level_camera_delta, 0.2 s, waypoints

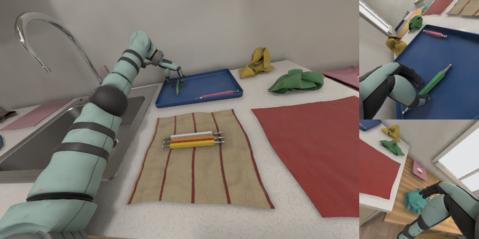R 401 72 -52, 0 100 0, 50 0 87, 81, tips 13 -10 103, 18 89 104, 3 90 105. L -63 221 529, 0 100 0, -100 0 3, 21, tips 12 -22 104, 18 -57 105, 3 -56 105. Base. Head 32 20. Camera 1157, -13 63 77, 98 21 0

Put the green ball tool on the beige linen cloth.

R500500499 L500507500499500500501t500500500i500501500m500501500 B500500500 E499501
